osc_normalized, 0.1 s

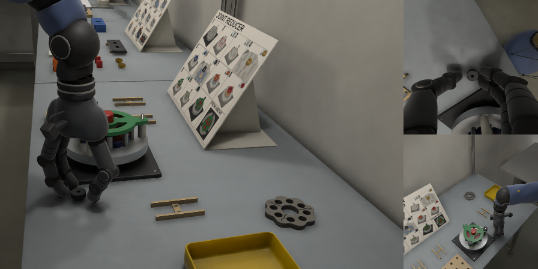R 379 -603 25, 0 1 -100, -52 85 1, 35, tips 0 -30 176, 15 28 178, -15 28 178. Base. Camera 141 -1259 450, 56 72 -41, 81 -58 8

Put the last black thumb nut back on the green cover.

[0.000, 0.000, 0.000, 0.000, 0.000, 0.000, 0.61, 0.000, 0.024, 0.001, 0.000, -0.033, 0.001, 0.000, -0.032, 0.000, 0.000, 0.000, 0.000]
